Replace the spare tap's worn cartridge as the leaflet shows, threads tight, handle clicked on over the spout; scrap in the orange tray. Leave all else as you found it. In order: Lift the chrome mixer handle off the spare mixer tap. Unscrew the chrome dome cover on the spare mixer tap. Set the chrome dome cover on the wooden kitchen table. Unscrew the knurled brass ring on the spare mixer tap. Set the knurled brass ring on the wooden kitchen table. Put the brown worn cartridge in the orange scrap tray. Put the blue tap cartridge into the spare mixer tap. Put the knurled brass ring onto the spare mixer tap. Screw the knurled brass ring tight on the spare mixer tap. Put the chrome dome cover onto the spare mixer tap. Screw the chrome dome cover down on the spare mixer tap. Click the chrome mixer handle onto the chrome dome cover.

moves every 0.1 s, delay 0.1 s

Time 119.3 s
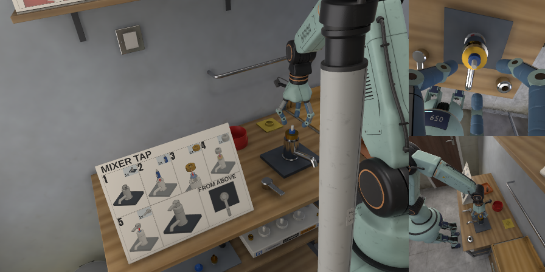C534 R569645477500600500595499531064t500460647i535519647m466520646e577532406

R548508482499451500500
R550510481500450500500
R549511481500450499500
R547512481500451499500
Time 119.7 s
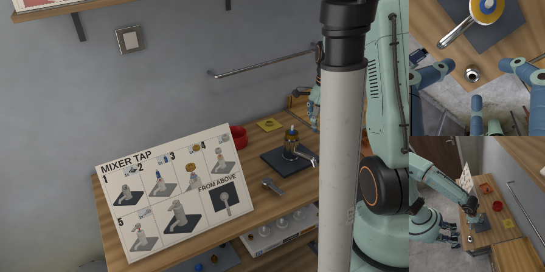C534 R591650470500600500548500588066t500459647i536520647m464520647e583530404

R541518484500451499500
R533526488500451499500
R523538492499450499500
R514545495500453498500
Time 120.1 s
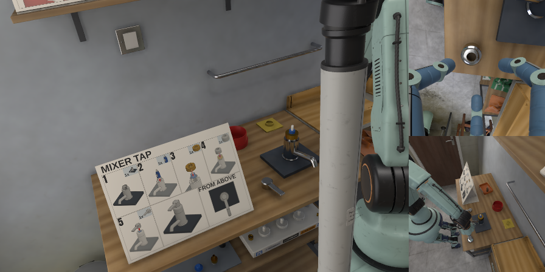C534 R606661465499600500476500597066t500459647i536520647m464520647e590534409

R506542497500468499500
R502533499500484499500
R501519500
R500505500
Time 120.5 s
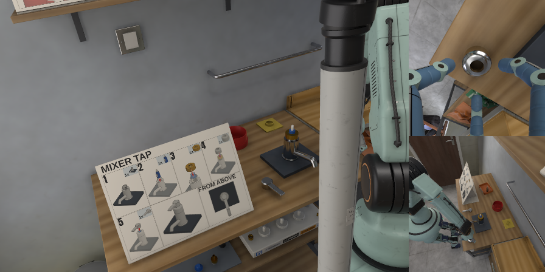C534 R608675464500600500447500585067t500459647i536520647m464520647e592540418

R500500499500500500500
hold
hold
R500509501
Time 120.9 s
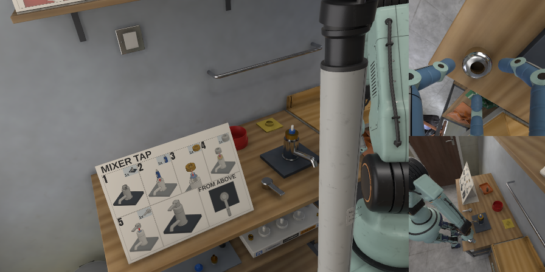C534 R608675464500600500447500584067t500459647i536520647m464520647e592540418

R500518501
R500521501
R500520501501500500500
R500518500
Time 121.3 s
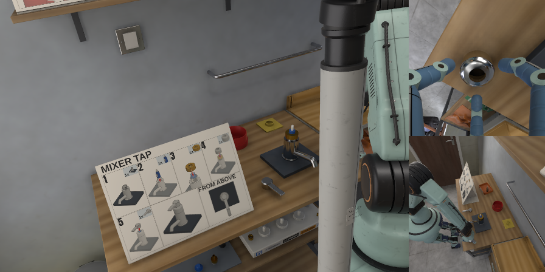C534 R608684464500600500447500585067t500459647i536520647m464520647e593545424

R500516500
R500510500
hold
hold
